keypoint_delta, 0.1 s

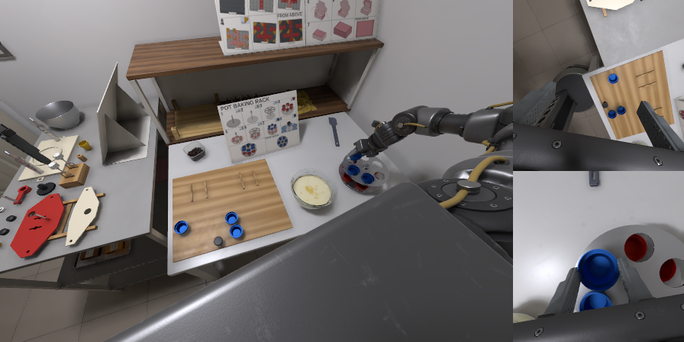R 475 623 546, -2 94 35, 100 0 6, 51. L -449 269 166, 0 100 0, 31 0 95, 110. Base. Head -26 54. Camera 1511, 0 81 58, 100 0 0

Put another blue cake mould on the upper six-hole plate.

R499512500511500501489500500 L500500500 B500500500
